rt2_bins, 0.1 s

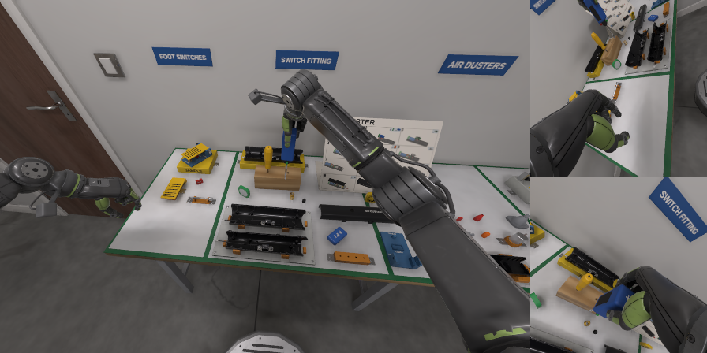R 645 -25 275, 1 0 -100, 100 -6 1, 35, tips 16 21 124, 22 71 125, 5 71 125, -13 68 121, -28 88 110. L 421 442 146, 0 1 -100, -63 77 1, 18, tips 15 -24 124, 15 -70 125, 6 -43 74, -10 -40 66, -22 -39 60. Base. Camera 106 9 636, 71 5 -71, 7 -100 0

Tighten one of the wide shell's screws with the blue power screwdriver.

0 110 133 128 128 127 122 199 128 128 128 128 128 128 128 128 128 128 128 128 128 128 128 128 128 128 128 128 128 207 128 128 128 128 128 128 128 128 128 128 128 128 128 128 128 128 128 128
